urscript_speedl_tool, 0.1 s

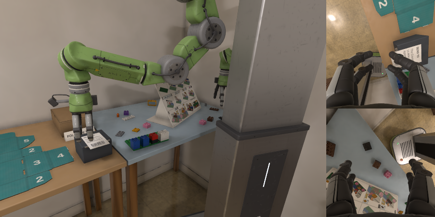R 355 326 1093, 0 100 0, 1 0 -100, 126, tips 19 -75 147, 18 74 147, -18 74 147, -18 -74 147. L -254 311 587, 1 100 0, -32 0 95, 36, tips 19 26 147, 18 -26 146, -18 -26 146, -18 26 147. Base. Camera 467, 1 34 94, 100 -3 0

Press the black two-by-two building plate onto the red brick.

speedl(in_tool([0.000, 0.000, 0.000, 0.00, 0.00, 0.00]), a=5) # right
rq_move(0) # right
set_thumb([0.000, 0.017, 0.003]) # right
set_index([0.000, 0.000, 0.000]) # right
set_middle([0.000, 0.000, 0.000]) # right
set_ring([0.000, 0.000, 0.000]) # right
speedl(in_tool([0.000, 0.000, 0.000, 0.00, 0.00, 0.00]), a=5) # left
rq_move(180) # left
set_thumb([0.000, 0.018, 0.005]) # left
set_index([0.000, -0.015, 0.005]) # left
set_middle([0.000, -0.012, -0.003]) # left
set_ring([0.000, 0.016, 0.005]) # left
set_base([0.000, 0.000, 0.00])
